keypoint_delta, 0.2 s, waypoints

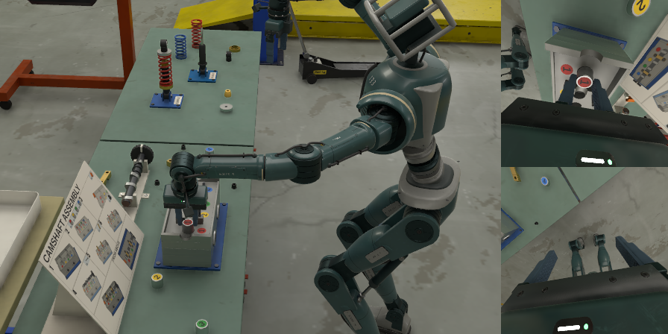R 103 857 1990, 0 100 0, 39 0 92, 110. L -149 1099 1403, 1 98 21, -100 0 4, 30. Base. Camera 1229, 1 55 84, 100 -2 0

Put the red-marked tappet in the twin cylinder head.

R500500500 L501504501504500498492500498
